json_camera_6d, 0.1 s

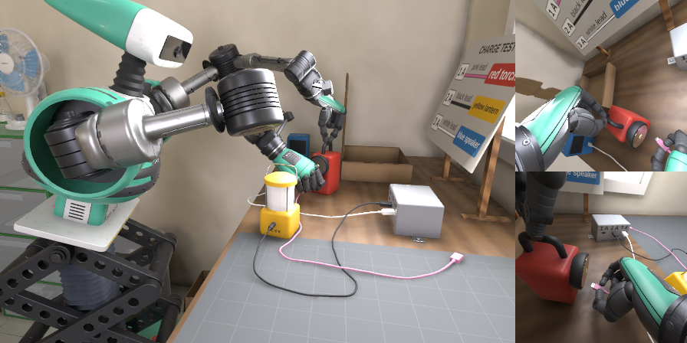R 146 49 940, 36 75 56, 68 20 -71, 1, tips 19 34 107, 18 57 109, 6 45 62, -10 43 55, -22 42 51. L 197 -93 968, -4 88 48, -92 15 -36, 0, tips 13 -40 124, 17 -53 125, 7 -44 67, -10 -41 59, -22 -41 54. Base. Camera 351, -1 -96 -29
{"right": {"position": [0.146, 0.049, 0.940], "rotation": [0.643, -0.629, 0.437, 0.679, 0.202, -0.706], "gripper": 0.001, "thumb": [0.019, 0.034, 0.107], "index": [0.018, 0.057, 0.109], "middle": [0.006, 0.045, 0.062], "ring": [-0.010, 0.043, 0.055], "little": [-0.022, 0.042, 0.051]}, "left": {"position": [0.197, -0.093, 0.968], "rotation": [0.390, 0.454, -0.801, -0.920, 0.154, -0.360], "gripper": 0.000, "thumb": [0.013, -0.040, 0.124], "index": [0.017, -0.053, 0.125], "middle": [0.007, -0.044, 0.067], "ring": [-0.010, -0.041, 0.059], "little": [-0.022, -0.041, 0.054]}, "base": [0.000, 0.000, 0.000]}

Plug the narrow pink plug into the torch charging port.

{"right": {"position": [0.139, 0.053, 0.931], "rotation": [0.645, -0.625, 0.439, 0.678, 0.204, -0.706], "gripper": 0.000, "thumb": [0.021, 0.048, 0.099], "index": [0.021, 0.045, 0.102], "middle": [0.006, 0.045, 0.062], "ring": [-0.010, 0.044, 0.055], "little": [-0.022, 0.042, 0.051]}, "left": {"position": [0.195, -0.081, 0.973], "rotation": [0.387, 0.460, -0.800, -0.920, 0.136, -0.367], "gripper": 0.000, "thumb": [0.016, -0.039, 0.124], "index": [0.017, -0.054, 0.125], "middle": [0.006, -0.044, 0.070], "ring": [-0.010, -0.041, 0.061], "little": [-0.021, -0.040, 0.055]}, "base": [0.000, 0.000, 0.000]}
